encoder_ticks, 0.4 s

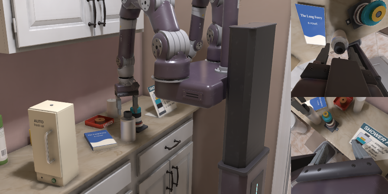R joints 34 2 63 104 77 36 20, 345 -226 208, 34 46 -82, 80 -60 0, 75. L joints -21 29 41 98 1 12 -14, 363 74 134, -1 0 -100, -55 -84 1, 61. Torso joints 895. Base. Camera -566 1116 614, 60 -75 -29, -79 -62 -1
2434,2066,2770,3227,2921,2458,2270,75,1813,2378,2515,3167,2058,2188,1894,61,895,0,0,2048

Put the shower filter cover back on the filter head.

2434,2066,2770,3228,2921,2458,2270,75,1811,2389,2526,3164,2047,2163,1907,61,895,0,0,2048
